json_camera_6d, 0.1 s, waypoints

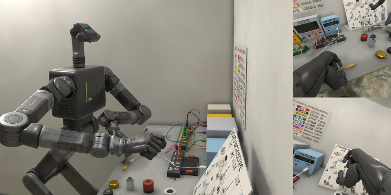R 53 201 977, 78 56 28, 63 -67 -40, 15, tips 17 26 106, 17 68 108, 7 44 74, -10 40 66, -21 39 59. L -116 292 1295, -4 97 -23, -98 1 21, 9, tips 17 -30 107, 18 -63 108, 7 -44 74, -10 -40 66, -21 -39 59. Base. Camera 1339, -5 -98 -21
{"right": {"position": [0.053, 0.201, 0.977], "rotation": [0.029, -0.486, 0.873, 0.626, -0.672, -0.395], "gripper": 0.015, "thumb": [0.017, 0.026, 0.106], "index": [0.017, 0.068, 0.108], "middle": [0.007, 0.044, 0.074], "ring": [-0.010, 0.040, 0.066], "little": [-0.021, 0.039, 0.059]}, "left": {"position": [-0.116, 0.292, 1.295], "rotation": [-0.208, -0.238, -0.949, -0.977, 0.013, 0.211], "gripper": 0.009, "thumb": [0.017, -0.030, 0.107], "index": [0.018, -0.063, 0.108], "middle": [0.007, -0.044, 0.074], "ring": [-0.010, -0.040, 0.066], "little": [-0.021, -0.039, 0.059]}, "base": [0.000, 0.000, 0.000]}

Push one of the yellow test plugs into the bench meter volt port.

{"right": {"position": [0.053, 0.201, 0.977], "rotation": [0.040, -0.494, 0.869, 0.623, -0.667, -0.408], "gripper": 0.016, "thumb": [0.017, 0.026, 0.106], "index": [0.017, 0.068, 0.107], "middle": [0.007, 0.044, 0.074], "ring": [-0.010, 0.040, 0.066], "little": [-0.021, 0.039, 0.059]}, "left": {"position": [-0.107, 0.314, 1.275], "rotation": [-0.208, -0.238, -0.949, -0.977, 0.012, 0.211], "gripper": 0.009, "thumb": [0.017, -0.030, 0.107], "index": [0.018, -0.063, 0.107], "middle": [0.007, -0.044, 0.073], "ring": [-0.010, -0.040, 0.066], "little": [-0.021, -0.039, 0.059]}, "base": [0.000, 0.000, 0.000]}
